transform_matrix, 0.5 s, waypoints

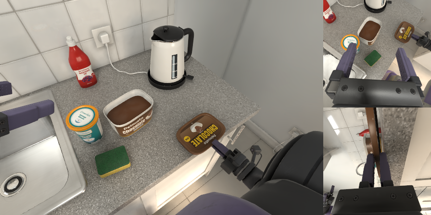R 210 -347 14, 100 9 0, 0 0 -100, 9. L 311 21 373, 46 -74 -50, -86 -52 -2, 68. Camera 86 -44 535, 53 -36 -77, -56 -83 0
right matrix: 0.093 -0.005 0.996 0.210 -0.996 -0.001 0.093 -0.347 0.001 -1.000 -0.005 0.014; gripper: 0.009
left matrix: 0.241 -0.856 0.458 0.311 -0.438 -0.517 -0.736 0.021 0.866 -0.023 -0.499 0.373; gripper: 0.068

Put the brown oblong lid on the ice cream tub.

right matrix: 0.101 -0.005 0.995 0.240 -0.995 -0.001 0.101 -0.319 0.001 -1.000 -0.005 0.098; gripper: 0.006
left matrix: 0.240 -0.856 0.458 0.311 -0.437 -0.517 -0.736 0.021 0.867 -0.024 -0.498 0.373
